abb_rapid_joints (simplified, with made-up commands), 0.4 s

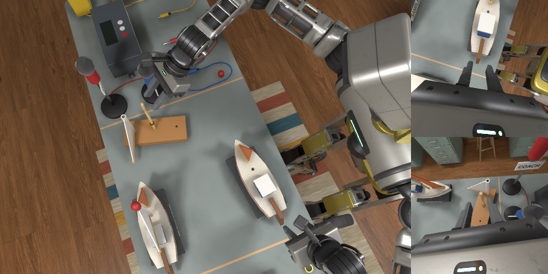R joints 111 51 -91 91 -95 67 26, 594 -234 216, 64 17 -75, 29 -96 2, 34. L joints 59 61 -26 131 -71 97 -8, 324 176 157, 12 -49 -86, -97 -23 -1, 30. Torso joints 319. Base. Camera 513 203 1034, -4 -34 -94, -97 25 -5
T_ROB_R: MoveAbsJ [110.8,51.0,-91.2,91.2,-95.3,67.1,26.0], v10, fine, tool0;
T_ROB_R: g_MoveTo 34.0;
T_ROB_L: MoveAbsJ [59.5,60.7,-25.8,130.9,-71.2,97.3,-8.2], v10, fine, tool0;
T_ROB_L: g_MoveTo 30.3;
Set_torso [318.9];
Set_base [0.0,0.0,0.0];

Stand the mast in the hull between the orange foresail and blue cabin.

T_ROB_R: MoveAbsJ [106.2,48.9,-91.6,86.3,-96.0,61.8,24.3], v100, fine, tool0;
